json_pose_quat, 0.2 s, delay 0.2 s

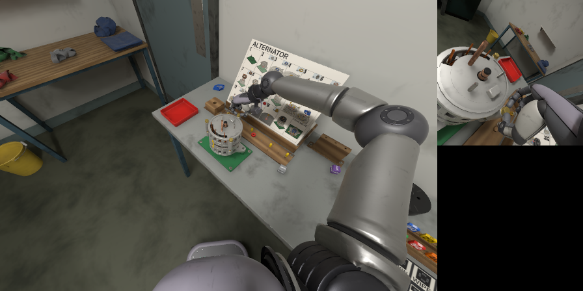R 597 -138 153, 1 -2 -100, 66 75 -1, 4, tips 13 26 90, 17 48 92, 6 37 57, -9 34 51. Base. Head -6 54. Camera 122 -10 612, 58 -6 -81, -10 -100 0
{"arm": {"position": [0.597, -0.138, 0.153], "rotation": [0.006, 0.351, 0.936, -0.008], "gripper": 0.004, "thumb": [0.013, 0.026, 0.090], "index": [0.017, 0.048, 0.092], "middle": [0.006, 0.037, 0.057], "ring": [-0.009, 0.034, 0.051]}, "base": [0.000, 0.000, 0.000], "head": [-0.098, 0.949]}

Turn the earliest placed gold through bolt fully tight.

{"arm": {"position": [0.596, -0.137, 0.152], "rotation": [-0.001, 0.636, 0.772, 0.000], "gripper": 0.000, "thumb": [0.014, 0.034, 0.087], "index": [0.017, 0.040, 0.088], "middle": [0.006, 0.037, 0.054], "ring": [-0.009, 0.034, 0.049]}}
